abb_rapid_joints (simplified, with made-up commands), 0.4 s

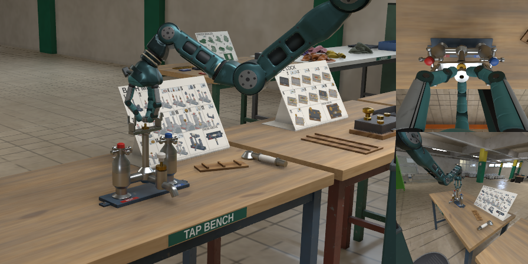R joints -6 41 80 21 -86 151, 625 97 1097, 0 0 -100, -77 -64 0, 21, tips 0 -19 152, 15 9 152, -17 10 153. Torso joints 825. Base. Camera -235 1568 1465, 41 -88 -24, -90 -43 1
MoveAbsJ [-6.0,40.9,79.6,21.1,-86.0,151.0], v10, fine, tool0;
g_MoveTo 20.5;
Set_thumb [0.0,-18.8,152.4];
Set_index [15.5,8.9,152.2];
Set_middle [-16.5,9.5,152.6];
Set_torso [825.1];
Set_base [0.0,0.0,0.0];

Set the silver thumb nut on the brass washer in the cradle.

MoveAbsJ [-5.9,40.9,78.2,21.2,-84.6,150.4], v20, fine, tool0;
g_MoveTo 5.6;
Set_thumb [0.0,-11.2,149.5];
Set_index [5.4,3.9,147.1];
Set_middle [-4.5,1.5,145.6];
Set_base [0.1,0.0,0.0];
